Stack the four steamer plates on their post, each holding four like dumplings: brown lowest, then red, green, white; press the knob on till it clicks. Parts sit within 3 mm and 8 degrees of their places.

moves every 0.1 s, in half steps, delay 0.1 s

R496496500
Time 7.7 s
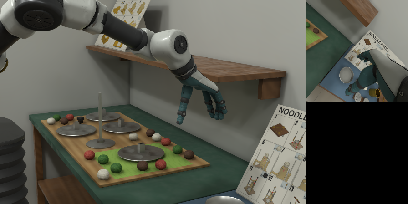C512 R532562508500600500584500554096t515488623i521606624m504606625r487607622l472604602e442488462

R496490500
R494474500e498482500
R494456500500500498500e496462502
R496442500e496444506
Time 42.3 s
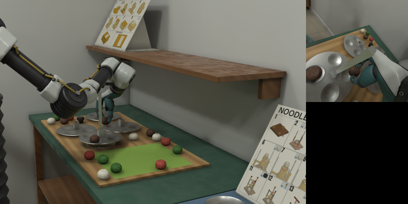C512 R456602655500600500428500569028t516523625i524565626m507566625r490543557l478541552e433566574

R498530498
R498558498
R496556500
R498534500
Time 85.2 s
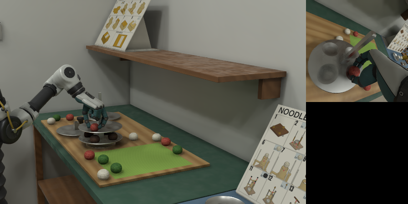C512 R448602629500600500600500493028t515524625i524567625m506568625r490542558l478541552e377590575

R498496500t500498500i500502500m500502500
R498490500t500496500i500505500m500505500
R498472500t500491500i500511500m500511500r500500502l500500502
R498458494500498500500t500491500i500510500m500510500r500500503
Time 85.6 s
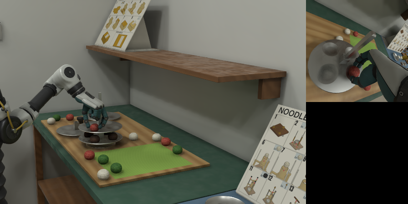C512 R448602629500600500600500493033t515522625i524569625m506570625r490542558l478541552e377590575

R498470466500490500500i500507500r500500504l501497503
R500492436502480500500r500500503l501498503
R498518414502474500500l501499503
R498534410500472500500r500500502
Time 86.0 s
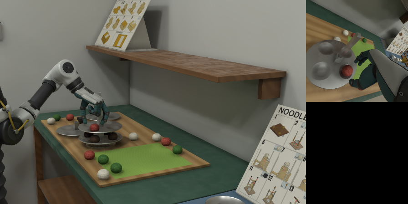C512 R448597623500600501600500500052t515513625i524580625m506580625r490542562l479538556e381591568

R494544414498472500500l500500502
R493544424498474500500r500500502
R492538440500478500500r500499501l500500502
R493528456500484500500
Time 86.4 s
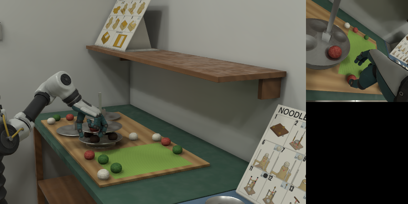C512 R447606605500600500598500520053t515513625i524580625m506580625r490542564l479539558e387588534

R495514478500490500500r500499501
R498504494
Rr500499501
hold
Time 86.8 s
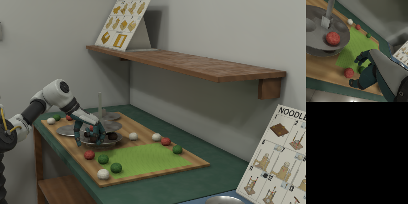C512 R446610599500600501596500528053t515513625i524580625m506580625r490541565l479539560e391580519

hold
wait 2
R500498504
hold
hold
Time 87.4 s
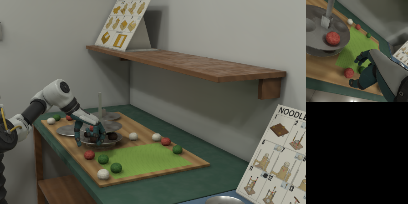C512 R446610599500600501596500528053t515513625i524580625m506580625r490540566l479539560e391580519

hold
R496524502t500505500i500495500m500495500
R496548502
R496552502t500505500i500495500m500495500
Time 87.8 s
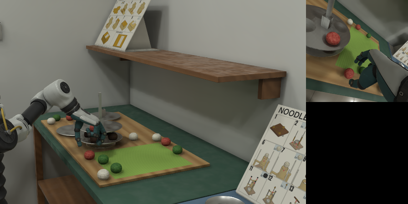C512 R446611599500600501596500528050t515514625i524579625m506579625r490540566l479539560e390581520

R498534502t500505500i500495500m500495500
R498516502t500505500i500495500m500495500
R500504502t500505500i500495500m500495500
Rt500505500i500495500m500495500
